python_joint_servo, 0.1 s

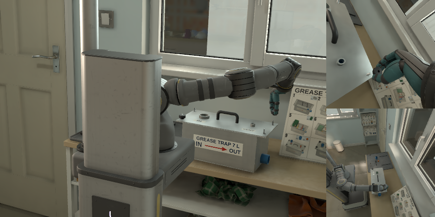R joints 79 77 84 66 -52 61 -43, 532 -291 211, 0 0 -100, 92 40 0, 19, tips 12 21 104, 17 53 105, 3 54 105. Torso joints 575. Base. Camera -1175 -561 692, 88 38 -28, 40 -91 3
arm.servo_j([1.371, 1.348, 1.467, 1.160, -0.903, 1.058, -0.751])
arm.gripper.move(0.019)
arm.move_thumb(0.012, 0.021, 0.104)
arm.move_index(0.017, 0.053, 0.105)
arm.move_middle(0.003, 0.054, 0.105)
torso.move(0.575)
base.move(0.000, 0.000, 0.000)

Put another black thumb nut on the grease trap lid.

arm.servo_j([1.381, 1.366, 1.461, 1.181, -0.920, 1.038, -0.749])
arm.gripper.move(0.004)
arm.move_thumb(0.014, 0.038, 0.099)
arm.move_index(0.017, 0.040, 0.100)
arm.move_middle(0.004, 0.049, 0.103)
